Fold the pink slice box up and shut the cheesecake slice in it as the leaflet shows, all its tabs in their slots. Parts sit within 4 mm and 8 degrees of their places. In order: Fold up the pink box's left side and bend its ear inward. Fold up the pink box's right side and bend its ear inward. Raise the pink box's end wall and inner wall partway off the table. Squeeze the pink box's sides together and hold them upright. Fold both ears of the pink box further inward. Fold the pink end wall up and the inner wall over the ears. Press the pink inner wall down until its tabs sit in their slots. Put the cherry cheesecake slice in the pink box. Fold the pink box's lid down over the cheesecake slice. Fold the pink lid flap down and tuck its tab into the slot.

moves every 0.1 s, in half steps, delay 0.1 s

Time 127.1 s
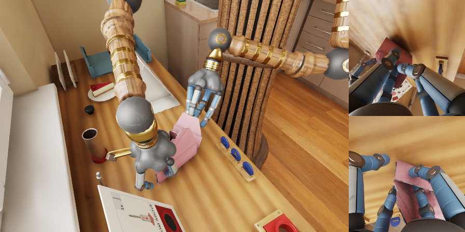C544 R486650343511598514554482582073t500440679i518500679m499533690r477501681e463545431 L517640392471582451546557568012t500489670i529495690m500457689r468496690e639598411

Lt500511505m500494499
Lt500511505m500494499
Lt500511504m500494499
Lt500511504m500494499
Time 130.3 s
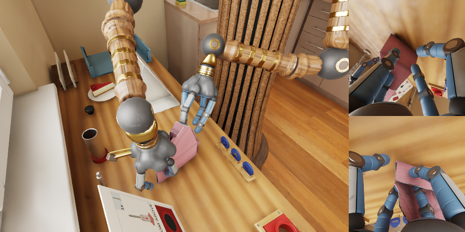C544 R486650343511598514554482582073t500440679i518501679m499533690r478503681e463545431 L510643384472580447543560568080t500540674i529495690m498440676r468496690e633599412

L484512472497500504500t500503502
L489504479504500498500t500504503
L495500487513500494500t500505503
L498498492518500491500
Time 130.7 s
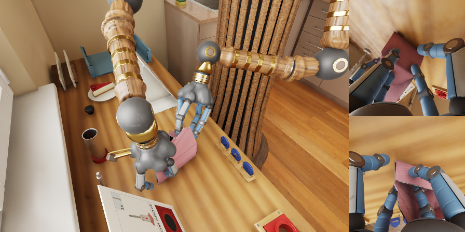C544 R486650343511598514554482582073t500440679i518500679m499533690r478501681e463545431 L507645380473582450544557569083t500545678i529495690m499442675r468496690e630598411

L497496495518500491500
L497496495518498491500
L500496496520500490500
L500496496519500488500t500498499
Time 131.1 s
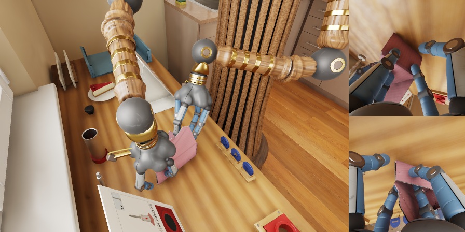C544 R485650343511598514554482582073t500440679i519500679m499533690r478502681e463545431 L507645379479590461547544576086t500547679i529495690m499441675r468496690e625597408

L500498496519500488500t500497498
L500500496521500489500t500497498e469476466
L499502494527500487500t500497498
L498508492530498485500m500499500
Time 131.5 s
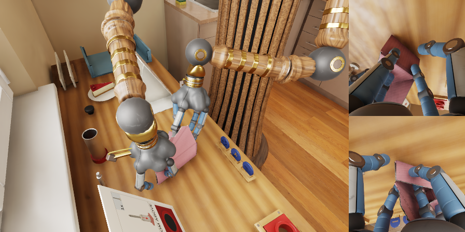C544 R485650343511598514554482582073t500440679i519500680m499533690r478502681e463545431 L507645378489597479551524583082t500543676i529495690m499441676r468496690e619592402

L497516495527498487500
L499518498520500490500t500501501
Lt500502502
L503502501t500503502
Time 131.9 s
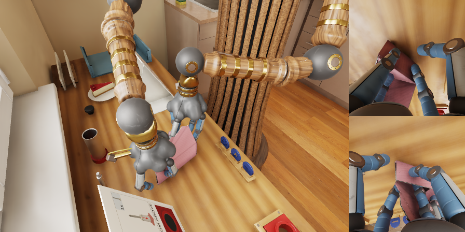C544 R485650343511598514554482582073t500440679i519500680m499533690r478502681e463545431 L506648378495599490551511585084t500543677i529495690m499440675r468496690e613589398

Lt500503502
hold
Lt500501500
Lt500499499
L503500501t500498499
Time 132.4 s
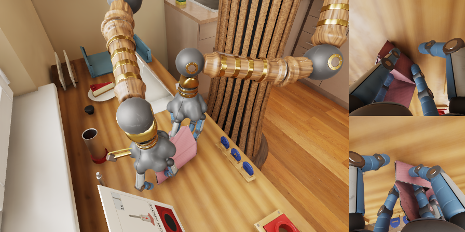C544 R485650343511598514554482582073t500440679i519500680m499533690r478502681e463545431 L506648378495599490551511585086t500546678i529495690m499440675r468496690e613589398

Lt500497499
Lt500498499
hold
L503500501502500499500
hold
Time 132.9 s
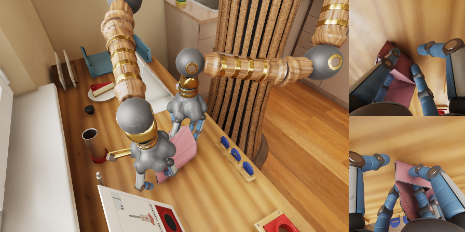C544 R485650343511598514554482582073t500440679i519500680m499533690r478502681e463545431 L506649378495599490551511585083t500543677i529495690m499440675r468496690e613589398

L500504500502500499500t500501500
L497508499504498498500t500501501
L499514503t500502501
L503516505
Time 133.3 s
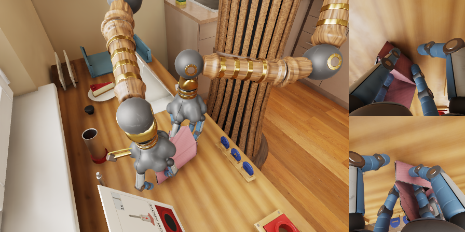C544 R485650343511598514554482582073t500440679i519500680m499533690r478502681e463545431 L506650377496600492551509586085t500544677i529495690m499440675r468496690e612589398

L506516508
L509514509
L509514509
L506512508t500499500
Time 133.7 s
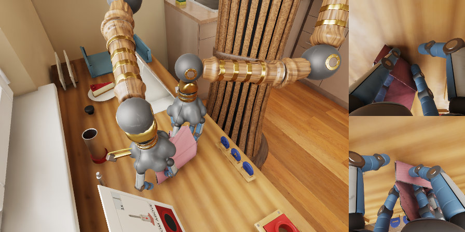C544 R485650343511598514554482582073t500440679i519500680m499533690r478502681e463545431 L507653379496600492551509586086t500545678i529495690m499440675r468496690e613590400

L505510506t500499499
L504508504
L502506504
hold
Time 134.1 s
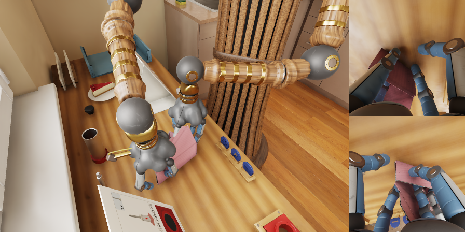C544 R485650343511598514554482582073t500440679i519500680m499533690r478502681e463545431 L507656380496600492551509586085t500544677i529495690m499439675r468496690e614591401

hold
hold
L502498499t500480503i504500501m500520513
L500496496t500455498m500538513
Lt500437486i505500501m500544505
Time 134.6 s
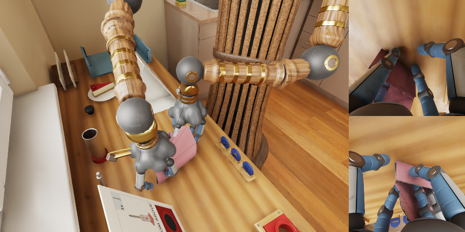C544 R486650343511598514554482582073t500440679i519500680m499533690r478503681e463545431 L507656379496600492551509586069t500532680i531495690m499443686r468496690e613591401

Lt500450481i504500500
Lm501528493
Ri495501498r506500498 Lt500480485
Li502499500
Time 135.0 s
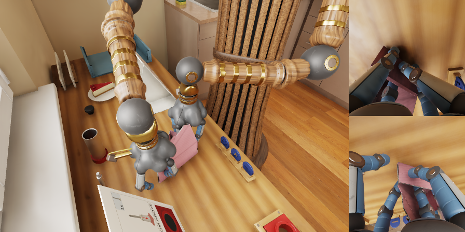C544 R486650343511598514554482582073t500440679i517500679m499533690r480502680e463545431 L507656379496600492551509586000t500488672i530495690m499469690r468496690e613591401

L503498501t500480484
L504498503t500479483
Lt500477481i505500501m501519495
L502498504t500476479i506500501
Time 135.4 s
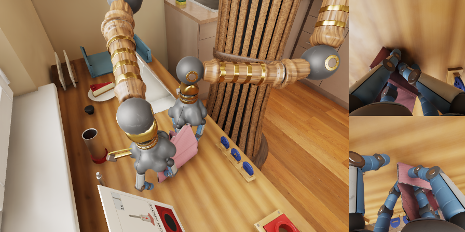C544 R486650343511598514554482582073t500440679i517500679m499533690r480501681e463545431 L507655380496600492551509586000t500485671i526494689m499467690r468496690e614591401

Lt500475478
Lt500474476
Lt500472474m501526492
L503500501t500471471m501520494
L504502504t500469469m501527491e498494492
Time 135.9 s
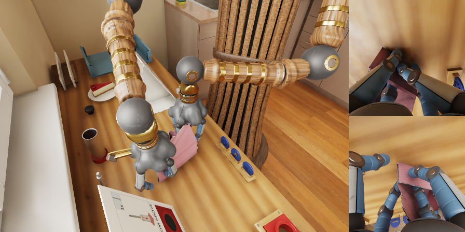C544 R486650343511598514554482582073t500440679i517500679m499533690r480501681e463545431 L507656380496600492551509586000t500484670i525494688m499466691r468496690e614591401

L505504506t500468467m501521493
L504506504t500467465m501528491
L504506503t500466463m501522493
Lt500465461m501528490
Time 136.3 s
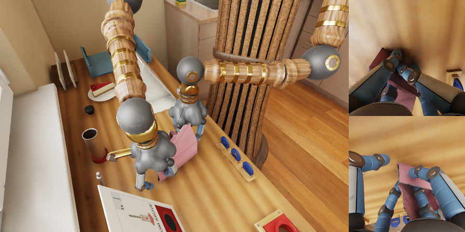C544 R486650344511598514554482582073t500440679i517501679m499533690r480503681e463545431 L508656381496600492551509586000t500483669i525494688m499465691r469496689e614591401

Lt500465460m501522492
Lt500466460m501526490
Lt500471462m501528490r499502500
Lt500473463m501532490r499503500
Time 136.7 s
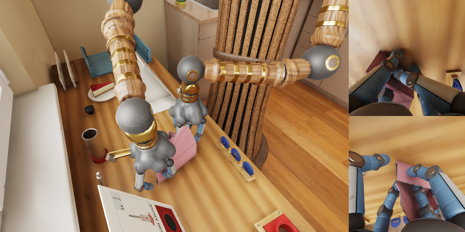C544 R485650343511598514554483582073t500440679i517496679m499533690r480497681e463545431 L508656381495599490551511585000t500470659i525494688m499455691r468495690e615591402

Lm501535489
Lm501538489
Lt500477466m501540488r500503500
Lt500477467m501541487r501503500
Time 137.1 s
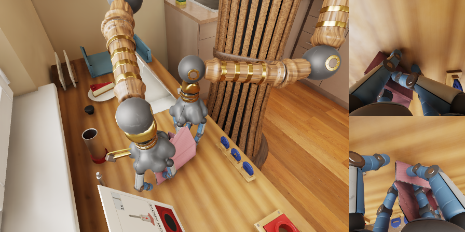C544 R485650343511599513554483582073t500440679i517495679m499533690r480497681e463545431 L508656381494599489551512585000t500468657i525494688m499454691r467496689e615592402

Lm501542487
Lt500478468m502544486r501503500
Lt500478469m502545486r501503500
Lt500482477m502536490
Lt500508506m502494500
Lm503494500
Lt500509507m504494500
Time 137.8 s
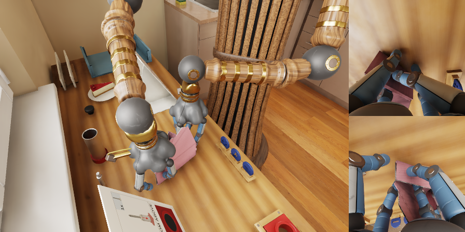C544 R485650343511598514554483582073t500440679i517497679m499533690r480498681e463545431 L508656381495599490551511586004t500475662i525494688m500451691r469496689e615591402

R504500504 Lt500510507m503494499
Lt500510506m501494499
Lt500510506m499494499
Lt500511506m496494499
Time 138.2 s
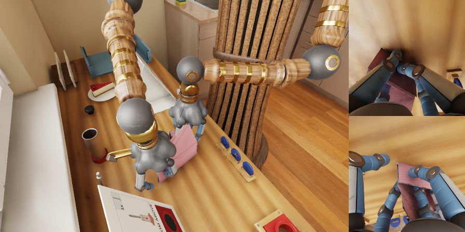C544 R486650343511598514554482582073t500440679i517500679m499533690r480502681e463545431 L508656380496600491551509586025t500487670i525494688m502443691r469497689e614591401

Lt500511505m495494499
Lt500511505m494494499
Ri494500497r506499497 Lt500511505m496494498
Lt500511504m499494498
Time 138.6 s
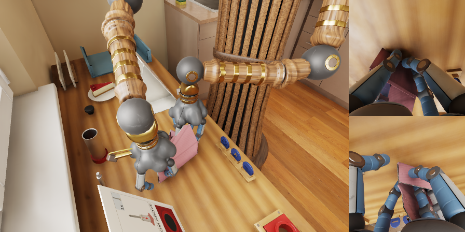C544 R486650343511598514554482582073t500440679i517501679m499533690r480502681e463545431 L508656380496600492551509586047t500502677i525494688m496435689r469497689e614591401

Lt500511504m504494498
Lt500511504m507494498
Lt500511503m509494498
Lt500511503m508494498
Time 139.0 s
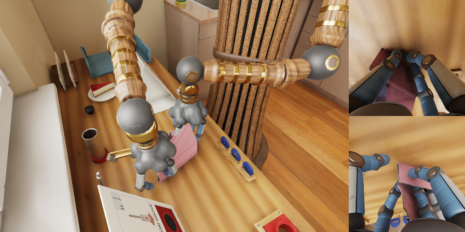C544 R486650343511598514554482582073t500440679i517501679m499533690r480502681e463545431 L508656380496600492551509586069t500516682i525494688m503427687r469497689e614591401

Lt500511503m504494497
Lt500511502m497494498
Lt500511502m490499498
Lt500512501m490507499
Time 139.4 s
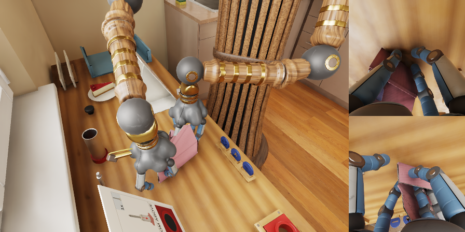C544 R486650343511598514554482582073t500440679i517501679m499533690r480502681e463545431 L508656380496600492551509586090t500531685i525494688m502420684r469497689e614591401

Lt500507500m490515500
L502502504t500508500m494515500
L504492504499502503500t500509500m500515499
L506478504497502504500t500505499m507515499
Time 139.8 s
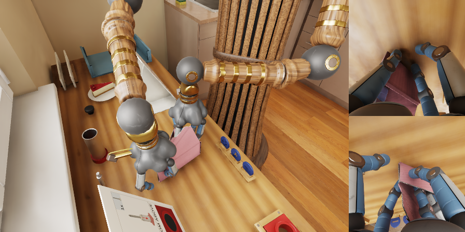C544 R486650343511598514554482582073t500440679i517502679m499533690r480502680e463545431 L508656380496600492551509585089t500541685i525494688m494433684r469498689e614591401

L506460504494500505500t500495498m511515499
L505452506489500505500t500489497m510513498
L503464505491500504500t500489497m509507498
L501484502t500492497m503498498
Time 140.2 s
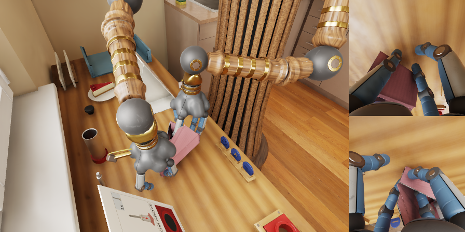C544 R486650343511598514554482582073t500440679i514501677m499533690r482502680e463545431 L508648381492599486551516585068t500533682i525496688m506446682r469499689e617592402

Ri498500499 L502496499t500495497m496494498
R501498502500500500500 L501498502t500496497m490494498
Lt500496497m490494498
L503496501t500498499m490498497
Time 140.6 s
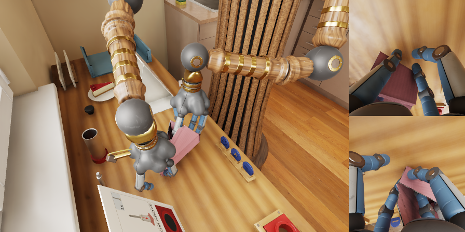C544 R485650343512598515554481582073t500440679i514501677m499533690r482502680e464545431 L508647381492599486551516585068t500526678i525496688m498438680r469500689e617592402

R502500504 L502490499496500502500t500503502m493504498
L501482497495500503500t500505503m499512498
R501500502 L498484496495500503500m506513499
L497490495495500503500m510511499
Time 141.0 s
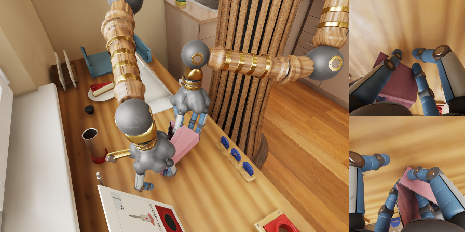C544 R485650343512598515554481582073t500440679i514501677m499533690r482502680e464545430 L508645380491598483551519584065t500530681i525497688m495445678r469501689e617592402

L498494496i507498501m510510500
L501496497i507498501m510506501
Lm507500502
hold
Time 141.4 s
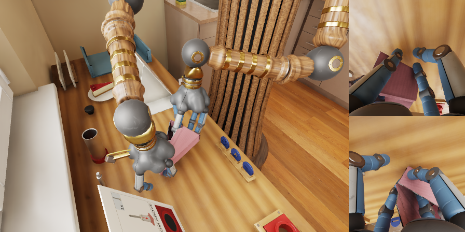C544 R485650343512598515554480582073t500440679i514501677m499533690r482502680e464545430 L508645380490598482551520584061t500531681i525498688m507451680r469503689e617592402

hold
hold
Li501497500m492495499
L502498499m490494498
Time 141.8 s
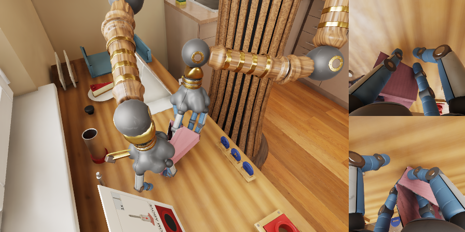C544 R485650343512598515554480582073t500440679i514501677m499533690r482502680e464545430 L508645380490598482551520584063t500531681i524498688m506448680r468503690e617592402

L504506503502500499500m490494498
L505514506504500498500i505497501m490494497r502496500
L505522506505500497500i507497502m493497498
L505526506507500496500m499501500r501499500
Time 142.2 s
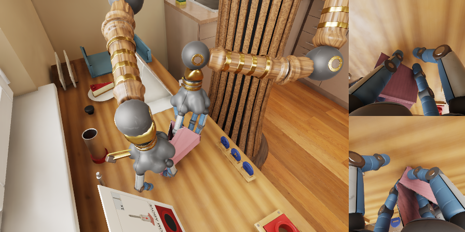C544 R485651343512598515554481582073t500440679i514501678m499533690r482501679e464545430 L508648381491598485551517584071t500531681i522496688m493440677r468499690e617593403

L503528505507500496500i503499501m507506502
L502526504509500496500m510506502
R502498504498500501500 L504522503509500496500m510506502
L503518501507500496500m510506501
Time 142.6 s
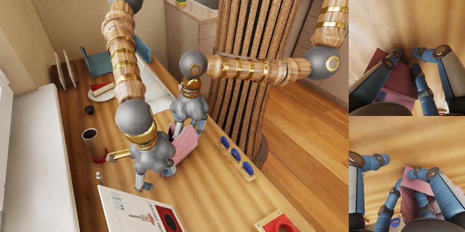C544 R485651343511598514554482582073t500440679i514501678m499533690r483502679e463545431 L509654381495599491551510585066t500531681i526496689m502445679r469499690e615592403

L502512504m506506501
L502504504m500505500
Lm492502498
Lm490496498
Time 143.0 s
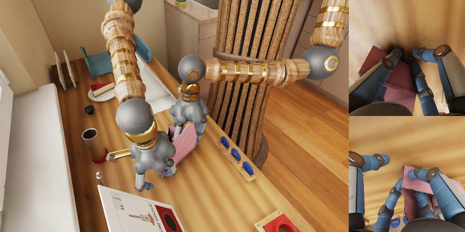C544 R485651343511598514554482582073t500440679i514501678m499533690r483502679e463545431 L509655382496600493551509585062t500531681i525496689m504449680r469499690e615592403

Rr503500499 Lm490494498
Ri497500498r505500498 Lm491494498
L503500501m495495498
Lm502498499
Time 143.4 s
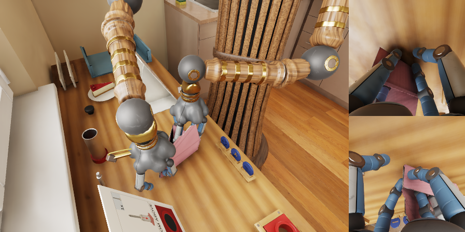C544 R485651343511598514554482582073t500440679i514502677m499533690r484502679e463545431 L509656382496600493551509585070t500531681i525496689m493441677r469499690e615592403

Lm510502501
Ri496500498 Lm510506502
Lm510506502
Lm502486501
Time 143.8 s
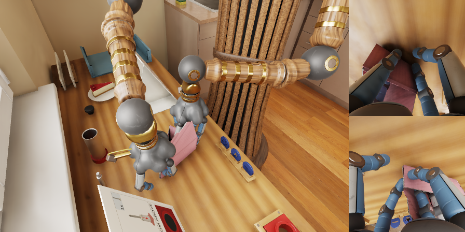C544 R485651343511598514554482582073t500440679i514502677m499533690r485502679e463545431 L509656382496600493551509585067t500531681i525496689m504444679r469499690e615592403

Lm495488500
Lm490491499
Lm490494497
Lm491494497
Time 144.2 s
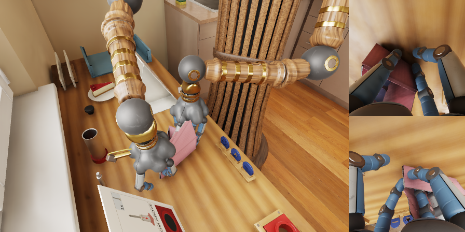C544 R485651343511598514554482582073t500440679i514501677m499533690r485502679e463545431 L509656382496600493551509585080t500531681i525496689m495431678r469499690e615592403

Lt500498499m495494497
Lt500495497m502497499
Lt500494497m506501501
Lt500496497m506502502
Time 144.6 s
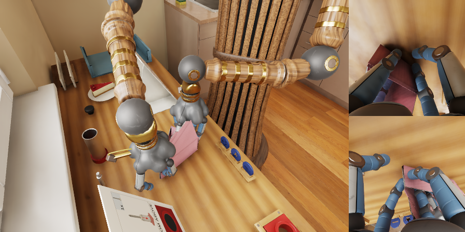C544 R485651343511598514554482582073t500440679i514501677m499533690r485502679e463545431 L509656382496600493551509585081t500526678i525496689m494426676r469499690e615592403

Lt500498499m505503502
Lt500501500m506505502
Lt500503502m506506501
Lt500504503m504506500
